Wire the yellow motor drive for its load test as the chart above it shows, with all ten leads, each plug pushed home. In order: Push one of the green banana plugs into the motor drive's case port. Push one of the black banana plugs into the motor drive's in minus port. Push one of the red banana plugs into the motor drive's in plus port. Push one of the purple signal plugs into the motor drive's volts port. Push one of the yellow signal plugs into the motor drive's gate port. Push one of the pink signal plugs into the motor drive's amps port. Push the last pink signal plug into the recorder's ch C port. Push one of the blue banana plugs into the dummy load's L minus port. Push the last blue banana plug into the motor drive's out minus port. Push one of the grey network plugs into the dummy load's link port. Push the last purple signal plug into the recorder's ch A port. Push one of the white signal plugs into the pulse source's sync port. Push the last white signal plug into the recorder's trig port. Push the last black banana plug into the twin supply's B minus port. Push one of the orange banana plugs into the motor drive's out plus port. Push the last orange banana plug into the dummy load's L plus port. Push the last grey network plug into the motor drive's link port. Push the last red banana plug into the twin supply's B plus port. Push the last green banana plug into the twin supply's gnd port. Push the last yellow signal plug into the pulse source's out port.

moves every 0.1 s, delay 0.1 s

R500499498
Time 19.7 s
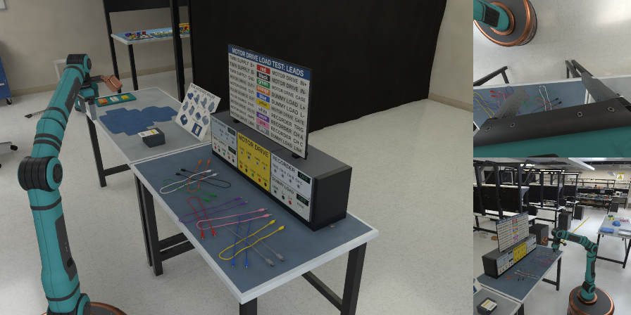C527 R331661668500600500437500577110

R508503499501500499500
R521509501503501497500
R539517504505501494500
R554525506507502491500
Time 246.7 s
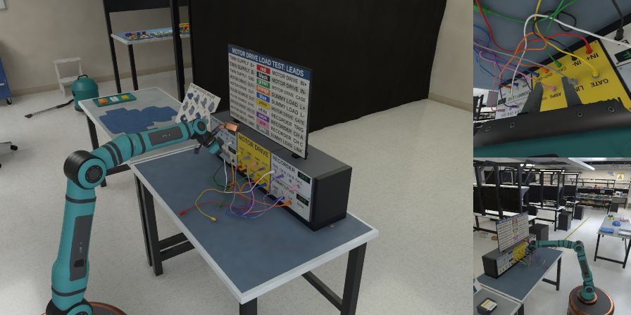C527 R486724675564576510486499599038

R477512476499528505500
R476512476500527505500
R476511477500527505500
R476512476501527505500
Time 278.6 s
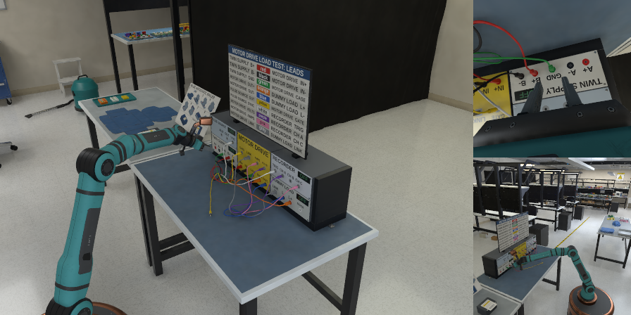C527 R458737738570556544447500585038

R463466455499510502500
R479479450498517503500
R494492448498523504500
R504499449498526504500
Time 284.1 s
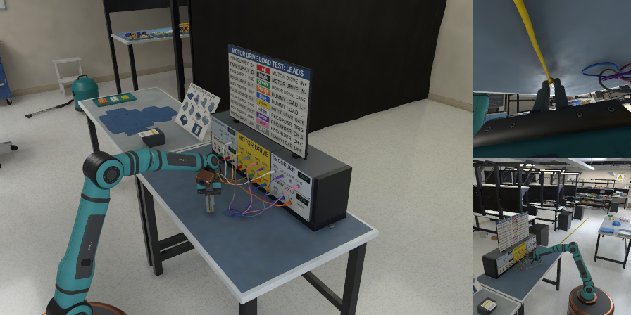C527 R464765628506571430600500509011

R501426513500491499500
R501423517500489500500
R502423520499487500500
R502424523500485500500
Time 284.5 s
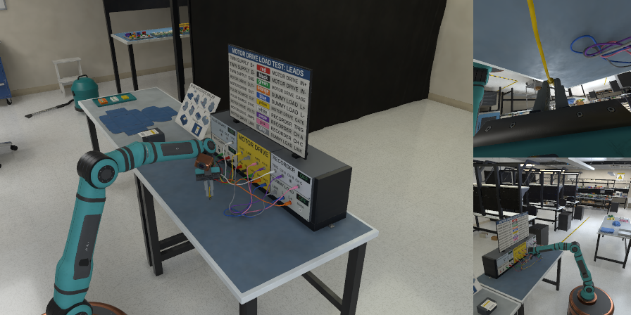C527 R464747631511571430599500515011

R502430529500481500500
R502439535500478500500
R503456540500475499500
R503471544499474499500
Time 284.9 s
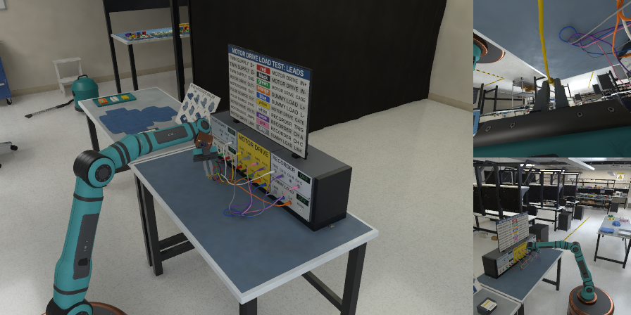C527 R465723640523571434594500533011

R503485545500473499500
R503492546500472499500
R503497546500472499500
R503498547500472499500
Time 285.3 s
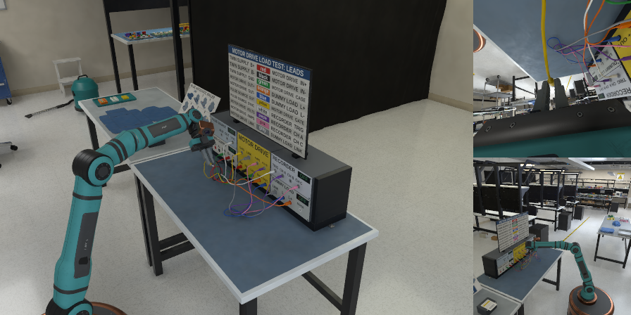C527 R466716654541571442582501558011

R503499547501472500500
R502499547501472500500
R502499547501472500500
R502499548501472499500
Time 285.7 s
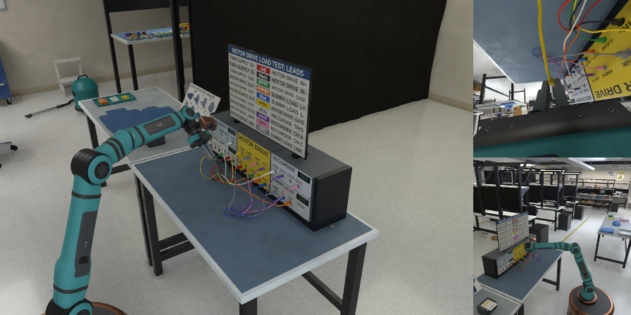C527 R467716666554570454565501576011

R501499548501472499500
R501499548501472499500
R501499548501472500500
R500499548501472500500
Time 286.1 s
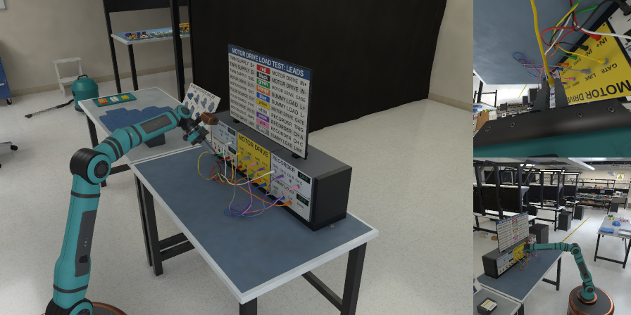C527 R467716683566570473537501593011

R501499548501472500500
R500500548501472500500
R500499548501472500500
R499500548501472500500
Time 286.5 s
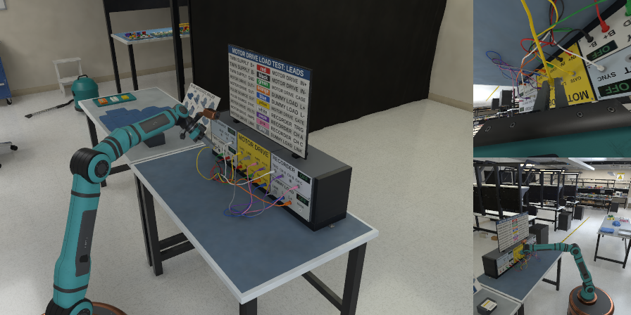C527 R467716698571570493509501600011

R499500549501472499500
R498501548501472500500
R498503548501471500500
R498506548501472500500
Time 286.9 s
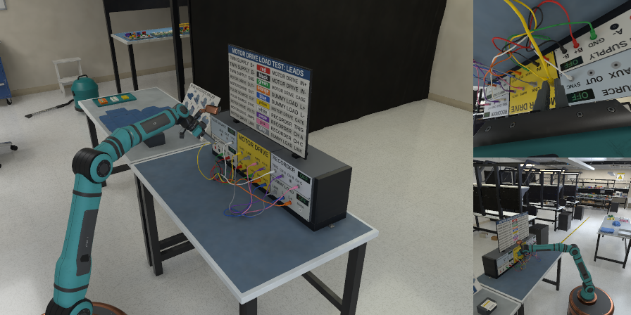C527 R466716713570570513480501598011

R503510547502474500500
R509514544502478500500
R517516537502485500500
R524517528501491500500
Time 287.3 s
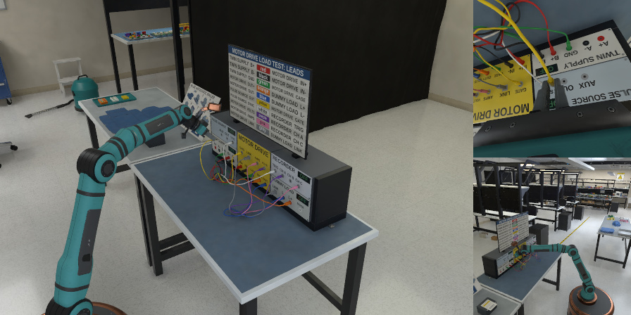C527 R466718726564571530457501590011

R526513521
R524509515
R519503511
R515501508
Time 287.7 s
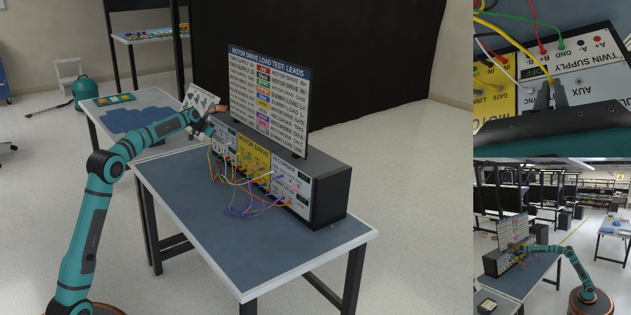C527 R473723735561570537448500585011

R513499507
R512498506
R509499504
hold
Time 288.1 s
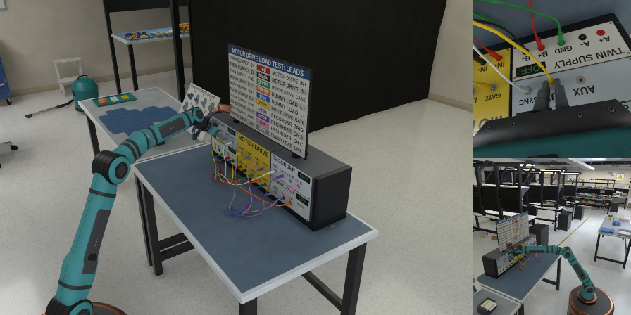C527 R478724738560571537448500585011

hold
hold
R507499503
R509499505
